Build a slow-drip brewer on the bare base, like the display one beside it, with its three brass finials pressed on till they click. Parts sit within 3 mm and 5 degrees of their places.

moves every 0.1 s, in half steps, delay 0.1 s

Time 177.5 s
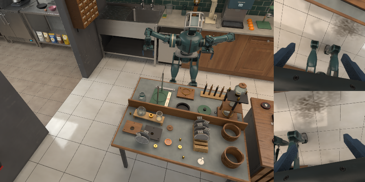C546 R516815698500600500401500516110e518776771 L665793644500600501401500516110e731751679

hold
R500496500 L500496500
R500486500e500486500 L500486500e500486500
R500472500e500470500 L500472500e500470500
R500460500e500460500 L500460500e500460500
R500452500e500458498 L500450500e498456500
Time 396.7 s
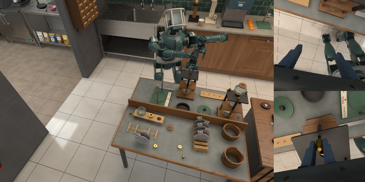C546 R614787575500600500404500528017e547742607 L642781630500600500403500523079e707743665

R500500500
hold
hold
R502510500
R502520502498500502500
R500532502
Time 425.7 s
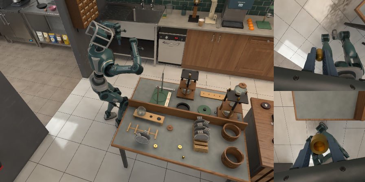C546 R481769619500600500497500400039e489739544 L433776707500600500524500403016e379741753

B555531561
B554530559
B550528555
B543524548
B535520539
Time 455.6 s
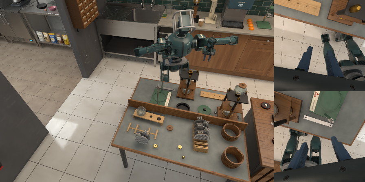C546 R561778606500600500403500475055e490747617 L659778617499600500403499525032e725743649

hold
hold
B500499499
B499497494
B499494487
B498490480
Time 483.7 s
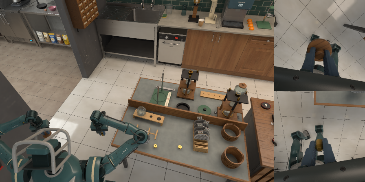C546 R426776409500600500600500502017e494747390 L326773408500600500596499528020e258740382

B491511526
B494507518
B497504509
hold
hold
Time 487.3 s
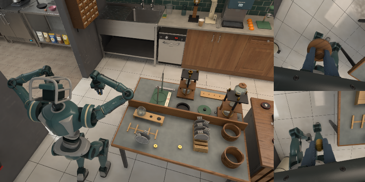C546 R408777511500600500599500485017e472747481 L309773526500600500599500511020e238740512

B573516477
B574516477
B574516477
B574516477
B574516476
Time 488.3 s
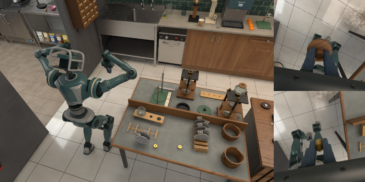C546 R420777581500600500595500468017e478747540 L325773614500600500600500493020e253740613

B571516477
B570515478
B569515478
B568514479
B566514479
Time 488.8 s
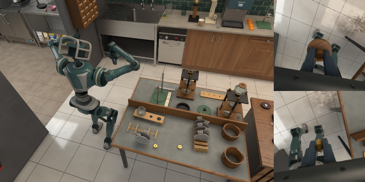C546 R430777614500600500592500460017e484747568 L338773655500600500599500485020e266740660

B564514480
B562514480
B560513481
B557513482
B555512483
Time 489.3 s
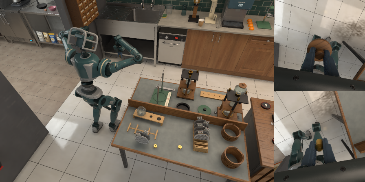C546 R441777643500600500588500453017e492747593 L353773691500600500597500477020e281740701

B553511483
B550511484
B547511485
B545510486
B542509487
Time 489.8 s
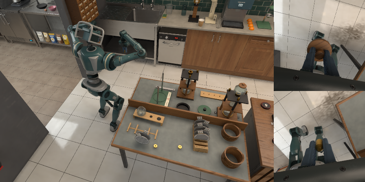C546 R452777666500600500585500447017e499747613 L367773719500600500596500471020e296740733

B538509488
B535508489
B532507490
B529506491
B525506492
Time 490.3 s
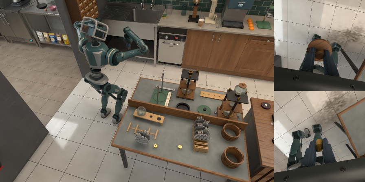C546 R461777682500600500583500444017e506747627 L378773738500600500594500467020e308740756

B522505493
B518504494
B515503495
B511503496
B508502497
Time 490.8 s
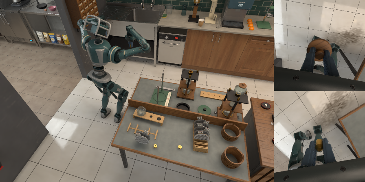C546 R466777690500600500581500442017e509747634 L385773749500600500594500465020e315740769

hold
hold
hold
hold
hold
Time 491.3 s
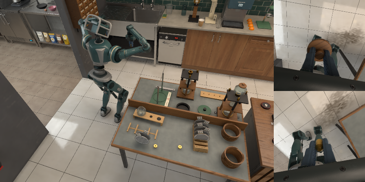C546 R467777692500600500581500441017e510747635 L386773751500600500593500464020e317740771

hold
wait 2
B502501497
B505503492
B509504487
B512506481
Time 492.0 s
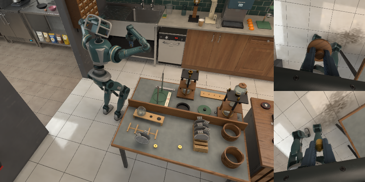C546 R467777692500600500580500440017e510747635 L387773752500600500593500463020e318740773

B516508476
B519510470
B523511465
B526513460
B529514455
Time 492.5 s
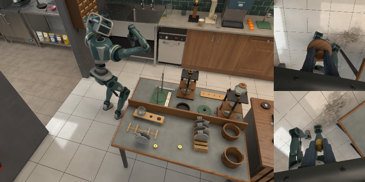C546 R472776693500600500574500433017e509747632 L398773761500600500589500454020e331740789

B532515450
B536517446
B538518442
B541519438
B543520434
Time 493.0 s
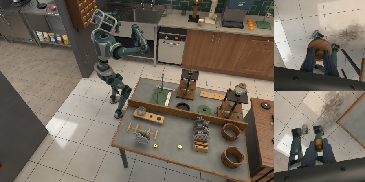C546 R482777695500600500560500420017e506747628 L423773775500600500578500438020e362740815

B546521431
B548521428
B550522425
B551523422
B553524419
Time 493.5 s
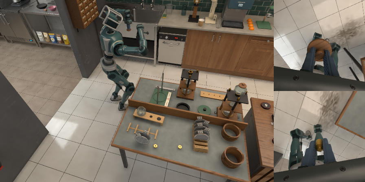C546 R495777694500600500536500407017e501747623 L459773787500600500559500419020e412740842

B554524418
B555524417
B556524416
B557524414
B557525414
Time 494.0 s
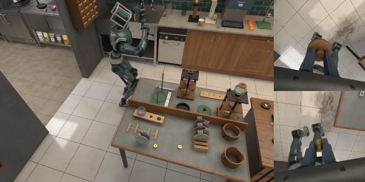C546 R510777688500600500506500400017e493747618 L504773788500600500531500405020e476740854

B557525414
B557525415
B556524416
B555524417
B554524418
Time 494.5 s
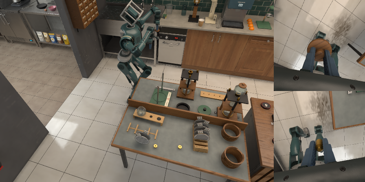C546 R522777677500600500473500404017e484747617 L549773773500600500499500400020e544740846

B553524419
B552523421
B550522424
B548521427
B546521430
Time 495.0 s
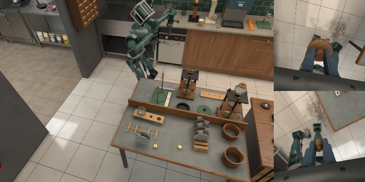C546 R530777664500600500446500416017e476747618 L585773748500600500469500405020e601740818

B544520434
B541519437
B539518441
B536517445
B533516450
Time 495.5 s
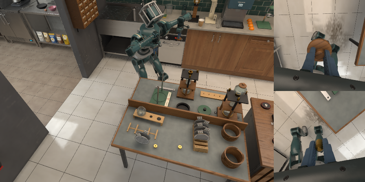C546 R534777652500600500426500432017e470747621 L607773719500600500447500415020e641740784

B529514454
B526513459
B523512464
B520510470
B517508475
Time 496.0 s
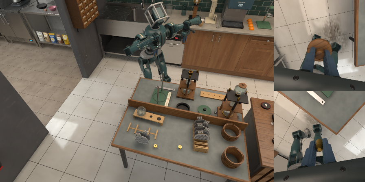C546 R534777644500600500416500446017e466747624 L618773698500600500433500426020e662740756

B513506480
B509505485
B506503491
hold
hold
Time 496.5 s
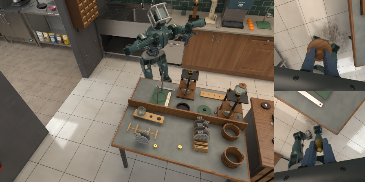C546 R534777640500600500413500451017e464747625 L621773688500600500428500430020e669740743

hold
hold
hold
hold
hold
R523500487500506500500
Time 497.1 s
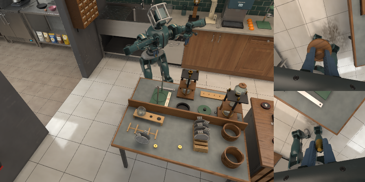C546 R534777640500600500413500451017e464747625 L621773688500600500428500430020e669740743

R549500472500514500500e536476492
R570500458500522500500e554472488
R583498451498526499500e569476485
R589500448500526500500e579484483
R590500446498526499500e582488487
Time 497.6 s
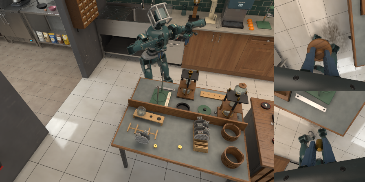C546 R548777632500600500406500465017e476742622 L621773688500600500428500430020e669740743

R590500446498526499500e582490491
R589500448499526497500e583490497
R589500448499526497500
R590500446498528499500
R589500448500528500500
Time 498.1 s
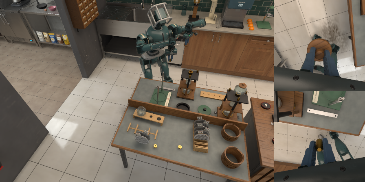C546 R572777617500600500401500489017e499739620 L621773688500600500428500430020e669740743

R589500448498526499500
R587500447498526499500
R584500449499526497500
R572514459499524497500
R555530468498522499500
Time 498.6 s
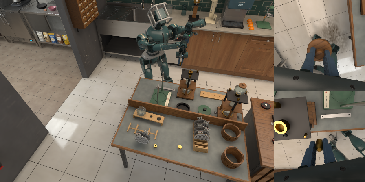C546 R595777603500600501401500514017e526740626 L621773688500600500428500430020e669740743

R531534480498518499500
R513532493500512500500
R501518498500506500500
R500506500
hold
